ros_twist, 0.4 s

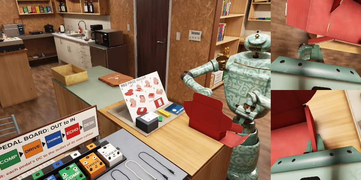R 525 -125 24, 50 5 -86, 9 -100 -1, 9. L 375 122 54, 23 -11 -97, 10 -99 13, 0. Base. Camera 1557 582 814, -53 -74 -42, -81 59 -2

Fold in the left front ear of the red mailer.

right_twist: {linear: {x: 0.000, y: 0.000, z: 0.000}, angular: {x: 0.00, y: 0.00, z: 0.00}}
right_gripper: {position: 0.000}
left_twist: {linear: {x: 0.113, y: 0.045, z: -0.061}, angular: {x: -0.19, y: 0.12, z: -0.02}}
left_gripper: {position: 0.000}
cmd_vel: {linear: {x: 0.000, y: 0.000}, angular: {z: 0.000}}
